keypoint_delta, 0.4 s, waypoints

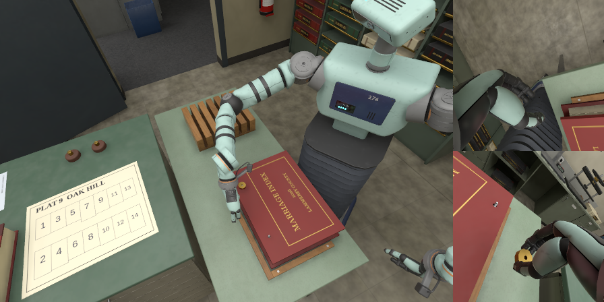R -42 793 351, 0 100 0, 7 0 -100, 21, tips 13 21 104, 17 54 105, 3 56 105. L 384 728 180, -49 61 62, -62 -74 24, 30, tips 12 -18 104, 17 -60 105, 3 -60 105. Base. Camera 1736, -7 78 62, 100 9 0

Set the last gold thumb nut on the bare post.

R566501456499500485500500514t500510498i500495499m501495498 L500500500500500500500500500t500500500i500500500m500500500 B500500500
